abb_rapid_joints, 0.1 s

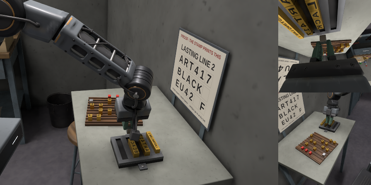R joints -3 36 89 26 62 -114, 553 94 938, -9 38 -92, -97 -22 0, 15. Torso joints 477. Camera 512 -533 1369, 9 89 -45, 99 -6 8
MoveAbsJ [-2.5,35.8,89.0,25.9,62.1,-114.2], vmax, fine, tool0;
g_MoveTo 14.8;
Set_torso [477.0];

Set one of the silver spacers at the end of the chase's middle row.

MoveAbsJ [-1.9,36.9,88.4,25.8,61.9,-115.5], vmax, fine, tool0;
g_MoveTo 0.0;
